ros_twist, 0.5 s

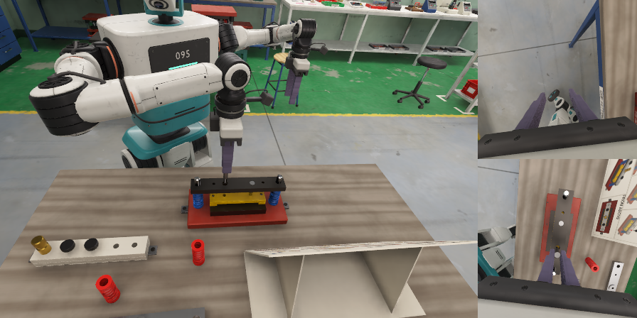R 439 -65 187, 0 0 -100, 81 -59 0, 15. L 270 420 176, 0 0 -100, 81 -59 0, 60. Base. Camera 804 -397 643, -53 54 -66, 67 74 7

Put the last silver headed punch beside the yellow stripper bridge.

right_twist: {linear: {x: 0.000, y: -0.002, z: -0.026}, angular: {x: 0.00, y: 0.00, z: 0.00}}
right_gripper: {position: 0.000}
left_twist: {linear: {x: 0.000, y: 0.000, z: 0.000}, angular: {x: 0.00, y: 0.00, z: 0.00}}
left_gripper: {position: 0.060}
cmd_vel: {linear: {x: 0.000, y: 0.000}, angular: {z: 0.000}}
